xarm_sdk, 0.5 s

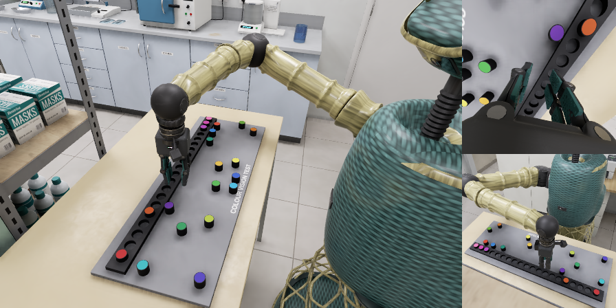R 633 92 935, 0 -1 -100, 97 26 0, 36. Camera 315 646 1486, 22 -77 -60, -95 -31 4
arm.set_servo_cartesian([632.5, 91.8, 935.0, -180.0, 0.7, 105.1])
arm.set_gripper_position(270)

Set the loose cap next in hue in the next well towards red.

arm.set_servo_cartesian([620.3, 167.3, 930.1, -180.1, 0.6, 108.4])
